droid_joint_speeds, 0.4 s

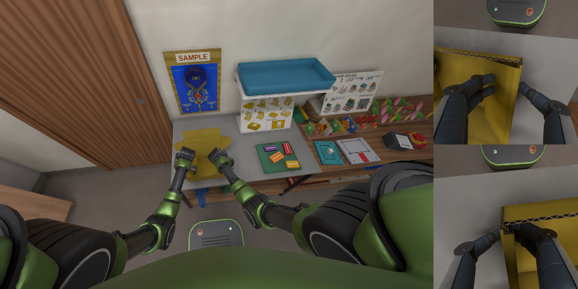R joints -24 10 72 -34 -97 -67, 476 -103 798, 0 4 -100, -3 100 4, 3, tips 0 -8 142, 12 12 145, -12 12 145. L joints -16 3 88 -26 -100 -74, 469 130 840, 1 -22 -97, -5 97 -22, 37, tips 0 28 145, 12 -26 146, -12 -25 145. Torso joints 733. Base. Head -6 57. Camera 101 -6 1725, 54 -5 -84, -10 -99 0

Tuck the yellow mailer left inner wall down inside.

[0.00, 0.00, 0.00, 0.00, 0.00, 0.00, 1.00, 0.000, 0.000, 0.000, 0.000, 0.000, 0.000, 0.000, 0.000, 0.000, -0.12, 0.06, -0.21, -0.23, -0.01, 0.14, 0.75, 0.000, -0.006, -0.001, 0.000, 0.003, 0.000, 0.000, 0.003, 0.001, 0.000, 0.000, 0.000, 0.000, 0.00, 0.00]
